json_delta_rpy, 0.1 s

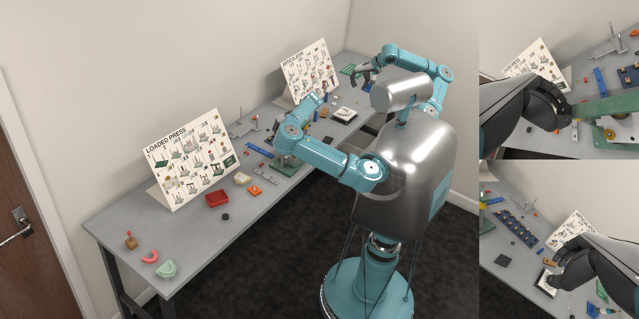R 427 -353 297, 0 0 -100, 100 0 0, 28, tips 15 25 124, 23 69 125, 7 68 126. L 524 100 215, 0 0 -100, -88 -48 0, 24, tips 15 -26 124, 24 -65 125, 6 -65 125. Base. Camera -364 1402 1388, 51 -57 -64, -75 -66 0

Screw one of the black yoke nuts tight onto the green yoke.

{"left": {"position": {"x": -0.4, "y": -0.6, "z": -0.1}, "rotation": {"roll": -0.1, "pitch": -0.2, "yaw": -9.4}, "grip": 0.24, "thumb": {"thumb_x": 0.0, "thumb_y": 2.0, "thumb_z": 0.5}, "index": {"index_x": 0.5, "index_y": -1.7, "index_z": 0.5}, "middle": {"middle_x": 0.0, "middle_y": -0.8, "middle_z": 1.3}}}
